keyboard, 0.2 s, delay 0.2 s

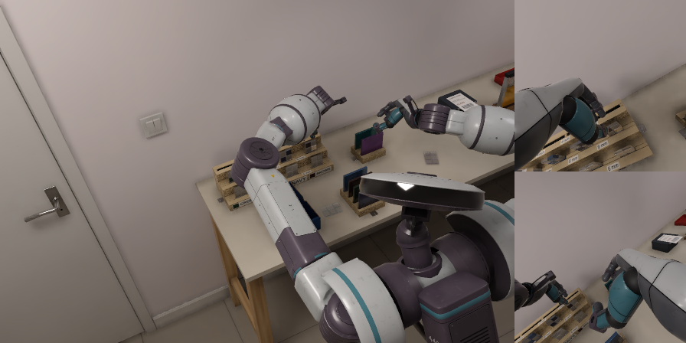R 308 1058 1367, -77 59 26, 37 7 93, 33, tips 24 21 137, 24 95 138, 8 54 93. L 79 1179 1496, 1 100 2, 43 1 -90, 17, tips 22 -39 153, 30 -77 155, 6 -76 154. Base. Camera 1361, -7 67 74, 99 11 0

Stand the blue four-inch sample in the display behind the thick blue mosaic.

R> x1 L> d1
